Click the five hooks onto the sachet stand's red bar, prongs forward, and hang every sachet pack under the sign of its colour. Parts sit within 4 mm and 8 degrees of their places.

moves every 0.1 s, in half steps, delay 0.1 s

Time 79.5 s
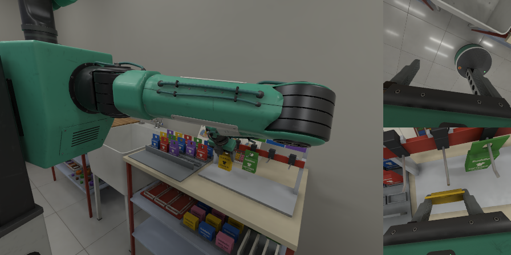C516 R552590437535582546580500439061e551514326 L318530514500600500592500461110e253510457

hold
hold
hold
hold
hold
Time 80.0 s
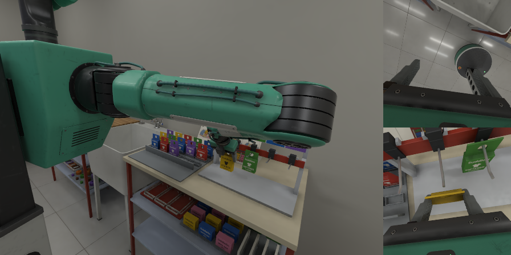C516 R553590436536582546579499439061e551514325 L318530514500600500592500461110e253510457

R498498499
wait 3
R509496509
R517496520
R522500527
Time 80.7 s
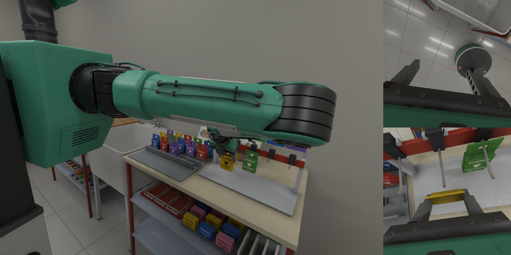C516 R554590437536582546579499439061e551514326 L318530514500600500592500461110e253510457

R525506531499500502500
R527504534
R532500539
R532498539
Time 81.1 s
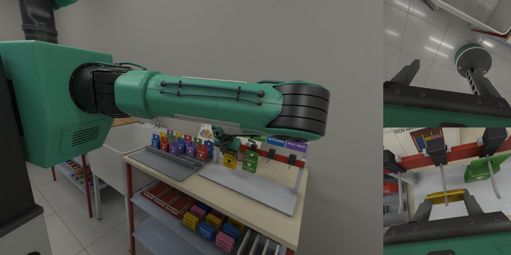C516 R559591444535582545579500439061e554514333 L318530514500600500592500461110e253510457

R528500537e515494541
R522506527e511492535
R513508518
R506506505
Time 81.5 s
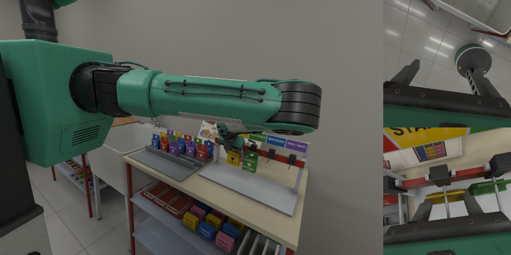C516 R565591452535582545579500439061e556513341 L318530514500600500592500461110e253510456

R502500501
hold
hold
R499498497500500500506
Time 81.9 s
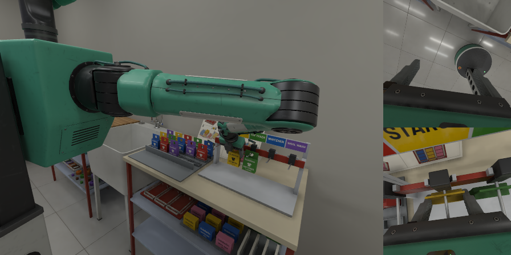C516 R566592453535582545579500439061e556513342 L318530514500600500592500461110e253510456

hold
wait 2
R497496496
R490480488
R482460477
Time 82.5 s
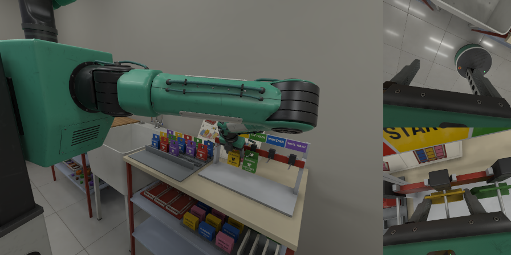C516 R566592453535582545579500439067e556513342 L318530514500600500592500461110e253510456

R472440467
R460430464501500498503
R441440483
R426460509500498500500
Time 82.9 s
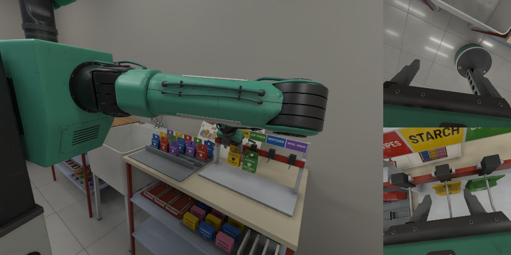C516 R560582447535582545579500439069e554513333 L318530514500600500592500461110e253510456

R412482535
R406496551e525488592 Le503500504
R402502555e523484611
R404500554e518484617
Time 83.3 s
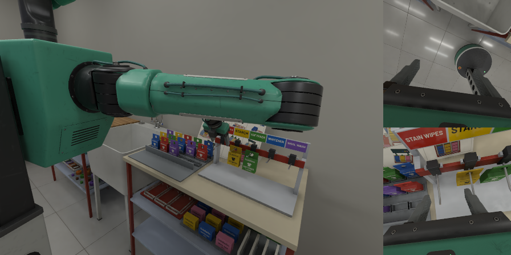C516 R543577453535582546580500440070e557511344 L318530514500600500592500461110e253510457

R399502551e511488627
R402504551e503494630
R401510548e496496629
R401516548500498500500e485504634
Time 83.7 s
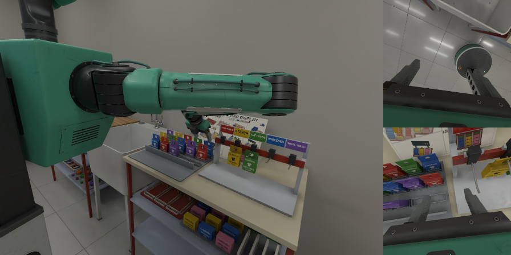C516 R523577464535582546580500440070e559509368 L318530514500600500592500461110e253510456

R400520545e477510632
R399522542e470516628
R400522541e462516626
R404524542e451520621
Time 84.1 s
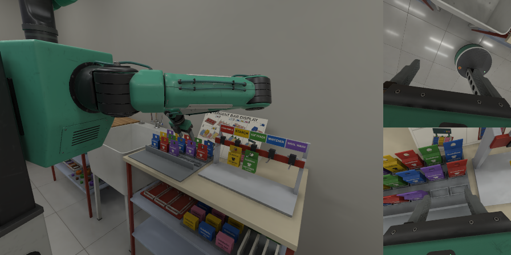C516 R502582475535582546580500440070e554511396 L318530514500600500592500461110e253510456

R412530549500498500500e447526610
R425534554e446528596
R447532547e454526571
R468524535e471518543
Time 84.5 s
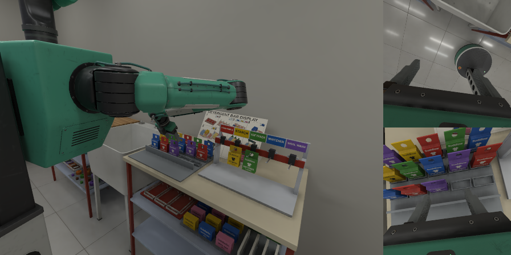C516 R483588485534582546581499441070e543516419 L318530515500600500592500461110e253510456

R489514517
R498502504
hold
hold
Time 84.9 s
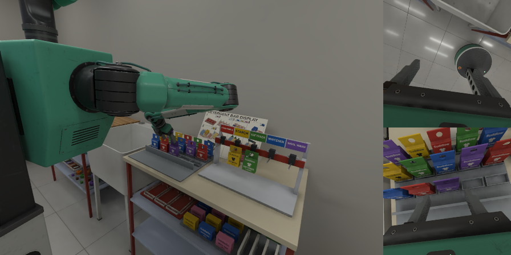C516 R479592490534582546581499441070e539518425 L318530514500600500592500461110e253510456

hold
hold
R504498497
hold
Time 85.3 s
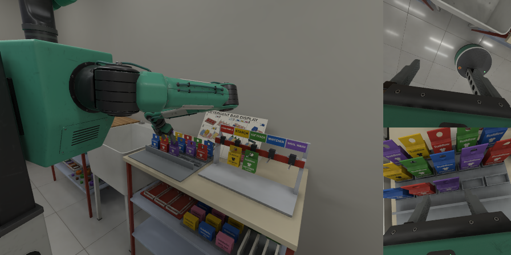C516 R479591490534582546581499441070e539518425 L318530515500600500592500461110e253510456

hold
R502500496
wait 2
R506512505
R513528514
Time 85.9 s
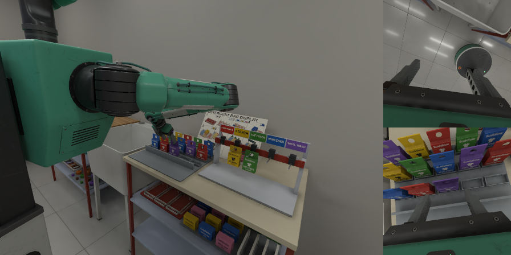C516 R479592490534582546581499441070e539518425 L318530514500600500592500461110e253510456

R518540518
R519540519
R517536520502500501500
R516534517e495512504
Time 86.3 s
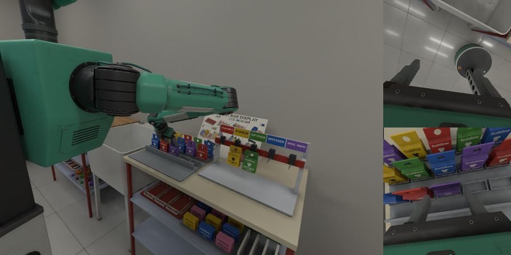C516 R482599494534582546581499441070e539522425 L318530515500600500592500461110e253510456

R513528514
R511522513
R506514505
hold
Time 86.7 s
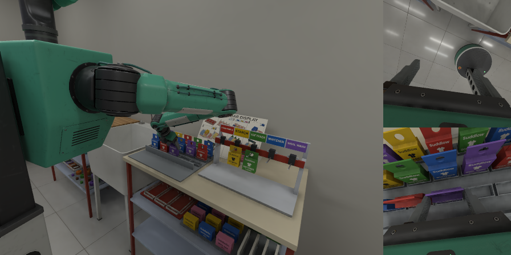C516 R485605498534582546581500441070e538524425 L318530514500600500592500461110e253510456

hold
R501498498500500500497
R501498498500500500496
hold
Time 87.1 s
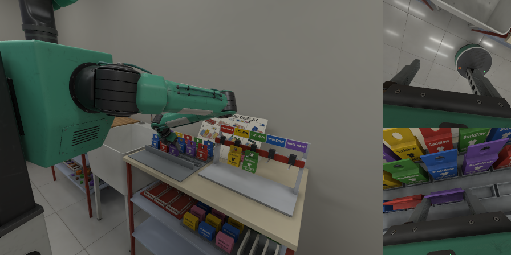C516 R485606498534582546581500441068e538525425 L318530514500600500592500461110e253510456

R502498496500500500497
hold
R501498498500500500497
hold
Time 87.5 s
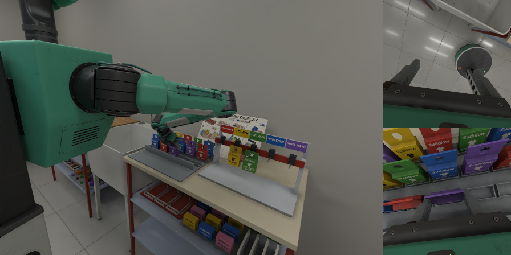C516 R485606498534582546581500441063e538525425 L318530514500600500592500461110e253510456

hold
hold
hold
R502478496
R504454493
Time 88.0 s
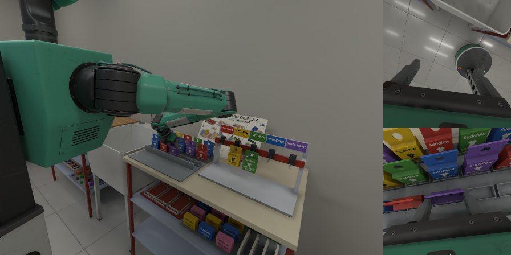C516 R485606498534582546581499441062e538525426 L318530514500600500592500461110e253510456

R511430483
R522422471e525452470
R537440450e536458449
R555468429e547478423
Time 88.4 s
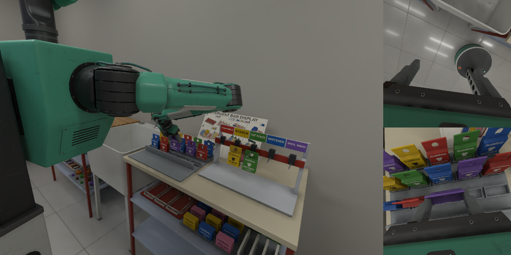C516 R488592494534582546581500441062e542518421 L318530515500600500592500461110e253510456

R567490413e550490404
R571496406e551490389
R572498404500502500500e543496383
R574500405e539494372
